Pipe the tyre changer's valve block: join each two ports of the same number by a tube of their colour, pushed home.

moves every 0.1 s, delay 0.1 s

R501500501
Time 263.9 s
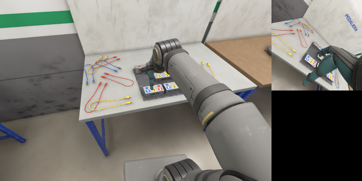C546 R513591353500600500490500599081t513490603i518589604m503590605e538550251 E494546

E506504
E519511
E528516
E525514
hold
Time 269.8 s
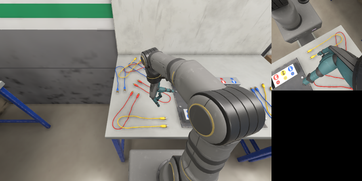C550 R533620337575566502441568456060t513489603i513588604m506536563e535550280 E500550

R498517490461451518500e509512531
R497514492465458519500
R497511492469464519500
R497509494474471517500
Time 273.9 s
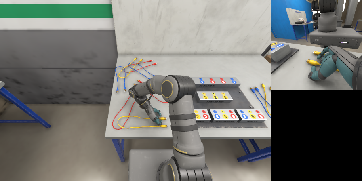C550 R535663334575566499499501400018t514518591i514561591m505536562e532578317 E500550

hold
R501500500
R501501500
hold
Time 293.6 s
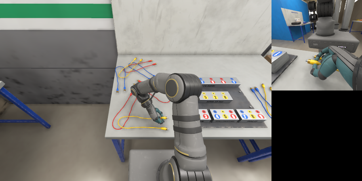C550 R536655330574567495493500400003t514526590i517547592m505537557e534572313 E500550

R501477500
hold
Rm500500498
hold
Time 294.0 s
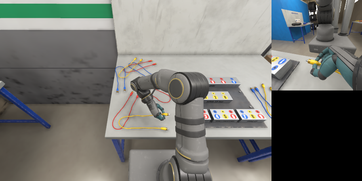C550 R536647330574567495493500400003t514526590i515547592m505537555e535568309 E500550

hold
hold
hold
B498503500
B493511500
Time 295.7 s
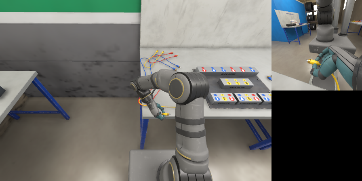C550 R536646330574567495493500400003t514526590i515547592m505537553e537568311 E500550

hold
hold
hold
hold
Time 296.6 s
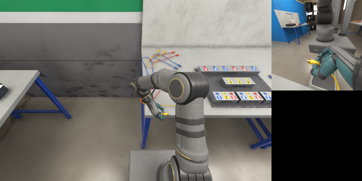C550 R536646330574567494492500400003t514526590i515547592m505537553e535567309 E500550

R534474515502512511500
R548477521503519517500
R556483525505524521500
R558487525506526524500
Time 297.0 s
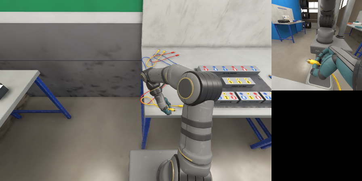C550 R545640334564575487479500402003t514526590i515547592m505537553e540564306 E500550

R556490524509527524500
R554492522510527524500
R552493521512528522500
R550493519514528522500
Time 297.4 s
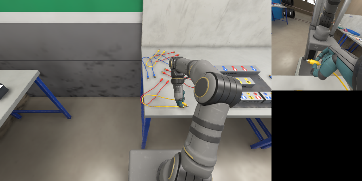C550 R561637341538590479452500412003t514526590i515547592m505537553e552565304 E500550

R548494518516528520500
R547494517517528519500
R546495517518527518500
R545495516520527517500
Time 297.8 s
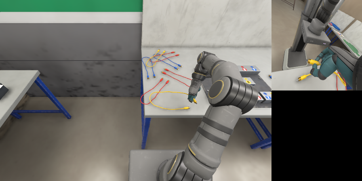C550 R577636348509599489426499433003t514526590i515547592m505537553e565569302 E500550

R545495516521527516500
R544495515522528514500
R544495515523528512500
R544496516524528511500
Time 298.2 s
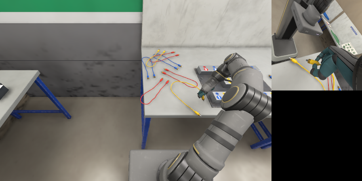C550 R588635353494599508411498454003t514526590i515547592m505537553e572572299 E500550

R544496516524528509500
R544497516525528507500
R545498517525528505500
R547498518526528504500
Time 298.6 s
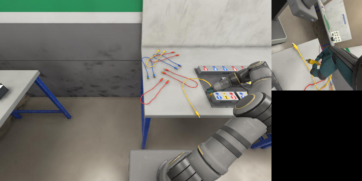C550 R601633358491593535402498482003t514526590i515547592m505537553e580574292 E500550

R550499519526527502500
R553500521526527500500
R556501523524525498500
R558504525521523497500
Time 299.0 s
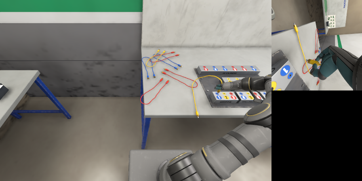C550 R617633365503580560401496510003t514526590i515547592m505537553e585576286 E500550

R553511523515516497500
R543519519
R528525513
R514527507
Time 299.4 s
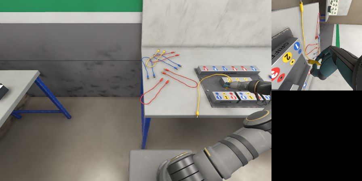C550 R633636372516569570403496526003t514526590i515547592m505537553e591586286 E500550

R505521503
R501512501
hold
hold
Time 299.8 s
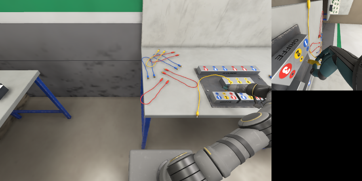C550 R636642373517569571404496526003t514526590i515547592m505537553e593593289 E500550

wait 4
R499500501
hold
hold
R498501500498500500500
R498502499497500499500
R498504499496500499500
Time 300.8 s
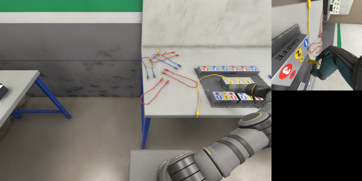C550 R636642373517569571404496526003t514526590i515547592m505537553e593593289 E500550

R498504499496500499500
R499505500
R499504500
R500505500
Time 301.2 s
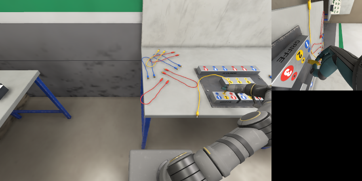C550 R635644373517571568404498526003t514526590i515547592m505537553e593593289 E500550

R500505500
R500505500
R500504500
R500503500
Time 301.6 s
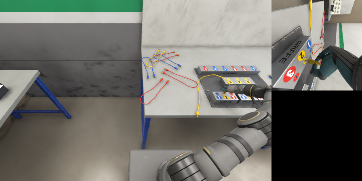C550 R635645373517572567404499526003t514526590i515547592m505537553e593593290 E500550

hold
hold
R499499501
R498496501
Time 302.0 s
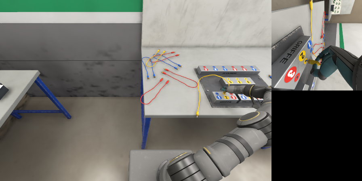C550 R635646373517572567404499526003t514527590i515547592m505537553e593594290 E500550

R499496501
R500496500
R501498499
R502500499501500501500
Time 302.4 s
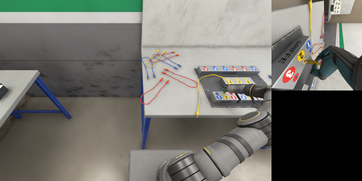C550 R635645373517572567404499526003t514526590i515547592m505537553e593593289 E500550

R502502499
R501503500
R501503500
R500504501
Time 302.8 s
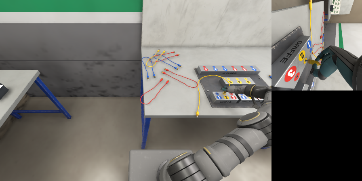C550 R636645372517572568404497526003t514526590i515547592m505537553e593594289 E500550

R500504501
R500505501
hold
R500504500
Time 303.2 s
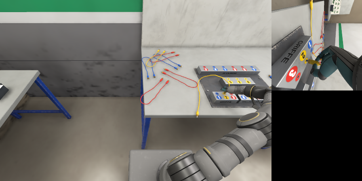C550 R636646373517571568404497526003t514527590i515547592m505537553e593595290 E500550

hold
hold
hold
hold
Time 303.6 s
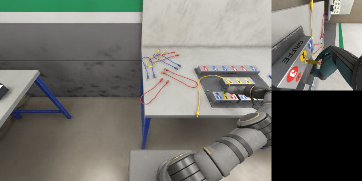C550 R636646373517571568404498526003t513527590i515547592m505537553e594595290 E500550

hold
R501505501t503517491i504484488
R501506501t503519490i504482486
R502508501m500501499
R502509500
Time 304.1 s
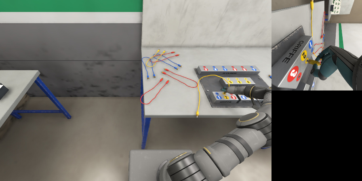C550 R636646373517571568404498526003t513527590i516547592m505537553e594595290 E500550

hold
hold
hold
hold
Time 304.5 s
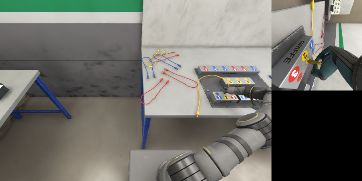C550 R636647373517571568404497526003t512527590i516547592m505538553e594596290 E500550

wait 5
R502507500
R503508499t507525484i506476478
R504510499t508527482i507474476
R505511498t508527481i507474475
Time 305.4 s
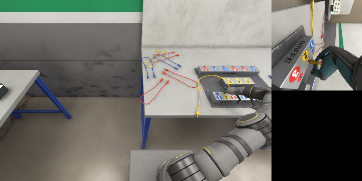C550 R636647373517571568404497526003t512527590i515547592m505538553e594596290 E500550

Ri507474476
hold
Rt507526481
hold
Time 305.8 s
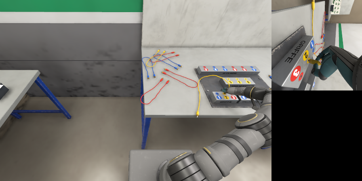C550 R637647373517571569404497526002t512529589i515549592m505538553e595597290 E500550

hold
hold
hold
R500503500
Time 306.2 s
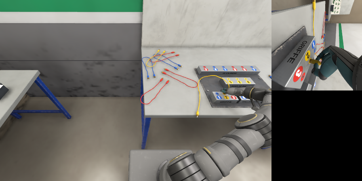C550 R637648372516571568404497526002t512530589i515549593m505538553e594598290 E500550

R499500501t505520487i506477482
R498499501t502508497i502491496
Rt500499500i500501500
hold
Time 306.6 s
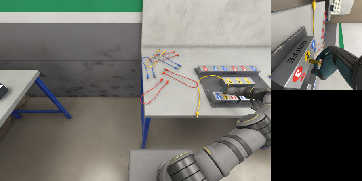C550 R636648372517571568404497526002t513529589i515549593m505538553e594597290 E500550

Rt499498500i499502500
Rt500498500i500502500
Rt500495500i499507499m500499501
Rt501488500i499511498m500499505
Ri499509499m500498506
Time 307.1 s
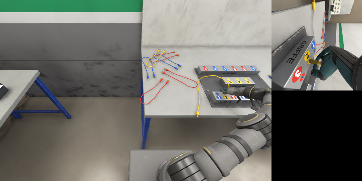C550 R636648372517571568404497526009t512524589i515554592m505538553e594596290 E500550

Rt501495501m500499506
Rt501500501i500501500m500500505
R499498498m500500505
R498495495m500501505
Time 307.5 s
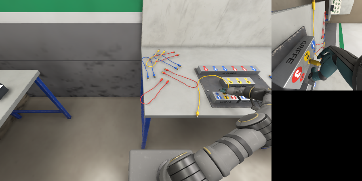C550 R636648372517571568404497526019t513517590i514561592m505536559e594596290 E500550

R497488490m500501505
R498480484
R505471480m500500499
R512464479
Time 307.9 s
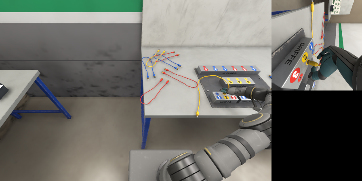C550 R636646370517571568404497527019t514518591i514561591m505537564e593592287 E500550

R516462481
R516465483
R511475489
R506485494
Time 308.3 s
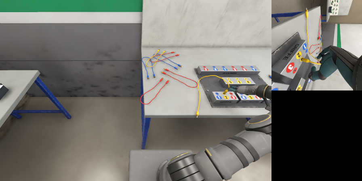C550 R640634363517571568404498526019t514518591i514561591m505537562e593589284 E500550

R502494498
hold
hold
R500486500
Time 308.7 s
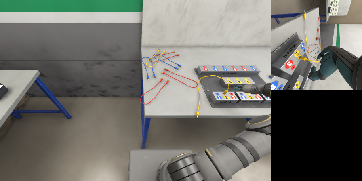C550 R641631362517571568404498526019t514518591i514561591m505537562e594589284 E500550

R500473500
R500463500
R499464501
R499474501
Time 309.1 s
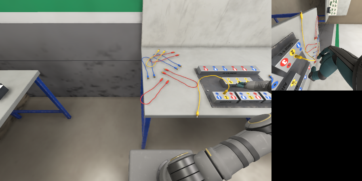C550 R641624362517571568404498526019t514518591i514561591m505537562e593588284 E500550

R499485501
hold
hold
hold
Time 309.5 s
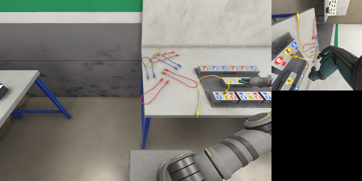C550 R641619362517571568404498526019t514518591i514561591m505537562e593587285 E500550

hold
B504500500
B516501500
B533501501
B547502501
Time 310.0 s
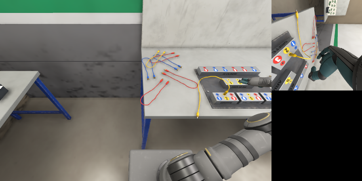C550 R641618362517571568404497526019t514518591i514561591m505537562e592588285 E500550

B554502501
B554502501
B546502501
B532502501
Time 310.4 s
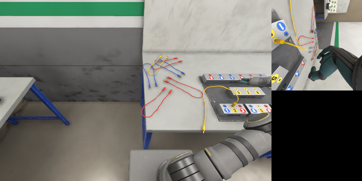C550 R641619362517571568404498526019t514518591i514561591m505537562e593588282 E500550

B515501500
hold
hold
hold
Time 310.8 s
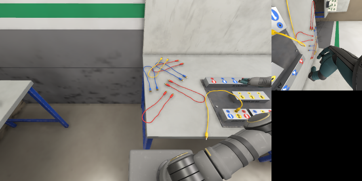C550 R641619362517571568404497526019t514518591i514561591m505537562e592588286 E500550

hold
hold
hold
R489503491495501501500
R478506482488502503500
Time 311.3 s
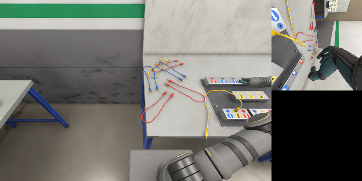C550 R641619362517571568404497526019t514518591i514561591m505537562e593588285 E500550

R464507469479504505500
R455508462472505508500
R452508459467506510500
R452507459465506511500
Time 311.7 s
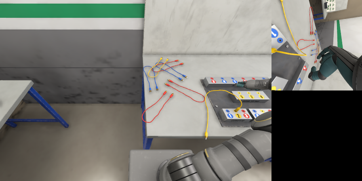C550 R631621353515585551405498531019t514518591i514561591m505537562e584571280 E500550

R454508461464506512500
R456510463464506513500
R458514465464506514500
R460519467464506514500
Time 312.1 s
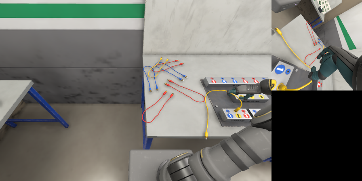C550 R618624341507598521407499537019t514518591i514561591m505537562e578565279 E500550

R461526469464506515500
R463533470464506515500
R465542472465506516500
R468549474467506516500
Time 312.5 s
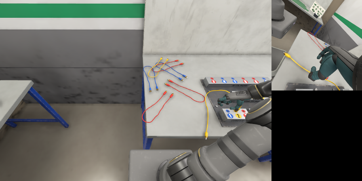C550 R606631330491598484410499544019t514518591i514561591m505537562e576564282 E500550

R472551477471505515500
R476549479477504512500
R481542483485503508500
R486535486
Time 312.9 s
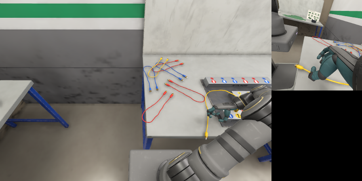C550 R595648320473584453413500549019t514518591i514561591m505537562e581572288 E500550

R492523490
R496512495
hold
hold
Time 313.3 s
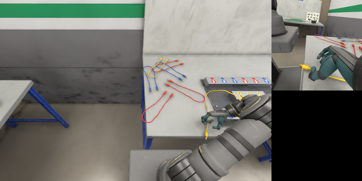C550 R592655317470581449414500550019t514518591i514561591m505537562e582573289 E500550

hold
hold
R496506494500496500500
R493512488500492500500
R490518483500489500500
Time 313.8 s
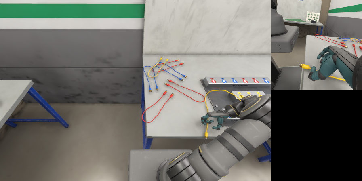C550 R592655317471581449413500550019t514518591i514561591m505537562e582573289 E500550

R490521483500488500500
R493521488500491500500
R495519493
R498513497
